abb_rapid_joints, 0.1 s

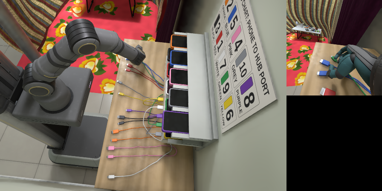R joints -17 43 16 104 -111 -34 96, 362 355 31, -44 25 -86, 47 88 2, 13, tips 14 21 90, 14 58 91, 6 36 62. Torso joints 527. Base. Camera 459 -325 832, -1 46 -89, 99 10 4
MoveAbsJ [-17.2,42.8,16.4,103.9,-111.0,-34.3,96.4], vmax, fine, tool0;
g_MoveTo 13.5;
Set_thumb [13.7,21.0,90.0];
Set_index [14.1,57.8,91.4];
Set_middle [5.5,36.4,62.2];
Set_torso [527.4];
Set_base [0.0,0.0,0.0];

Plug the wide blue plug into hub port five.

MoveAbsJ [-16.9,43.8,17.0,104.1,-109.8,-33.4,94.4], vmax, fine, tool0;
g_MoveTo 13.8;
Set_thumb [13.2,21.2,89.9];
Set_index [13.9,58.2,91.4];
Set_middle [5.5,36.2,61.8];
